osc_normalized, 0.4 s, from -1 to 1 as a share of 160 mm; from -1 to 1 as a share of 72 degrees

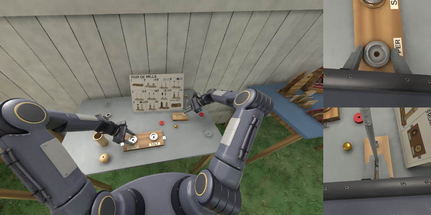R 554 -271 76, 9 70 -71, 99 -13 0, 4. L 408 127 37, -8 -58 -81, -99 13 0, 57. Base. Camera 52 -13 697, 67 -11 -73, -15 -99 0

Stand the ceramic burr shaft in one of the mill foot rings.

[-0.091, 0.128, 0.264, -0.001, 0.000, 0.009, 1.00, 0.003, 0.017, 0.037, 0.000, 0.000, 0.000, -0.20, 0.000, 0.000, 0.000]
